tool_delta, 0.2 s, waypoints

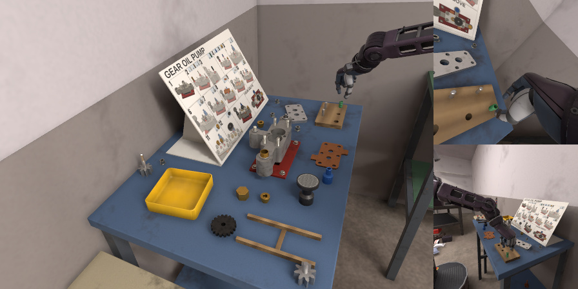R 377 452 888, 0 100 0, -24 0 97, 15, tips 12 20 104, 13 59 105, 5 37 63, -9 33 56, -18 33 50. Base. Camera 518, -6 57 82, 100 10 0

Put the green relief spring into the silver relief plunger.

R500500508t500499500i499500500m500500501r500501499l500500500 B500500500
